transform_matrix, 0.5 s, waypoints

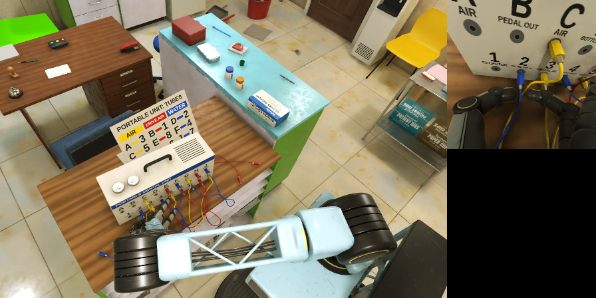R 678 251 32, 76 -27 -60, -22 -96 16, 14, tips 0 -20 158, 30 125 157, 0 17 160, -30 131 151. Base. Camera 147 449 1303, 36 -47 -80, -70 -71 9
matrix: 0.618 -0.216 0.756 0.678 -0.007 -0.963 -0.269 0.251 0.786 0.161 -0.596 0.032; gripper: 0.014; thumb: 0.000 -0.020 0.158; index: 0.030 0.125 0.157; middle: 0.000 0.017 0.160; ring: -0.030 0.131 0.151
base: 0.000 0.000 0.000

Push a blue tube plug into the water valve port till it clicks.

matrix: 0.624 -0.214 0.751 0.677 -0.007 -0.963 -0.268 0.251 0.781 0.162 -0.603 0.034; gripper: 0.005; thumb: 0.000 -0.017 0.157; index: 0.030 0.123 0.158; middle: 0.000 0.013 0.158; ring: -0.030 0.124 0.158
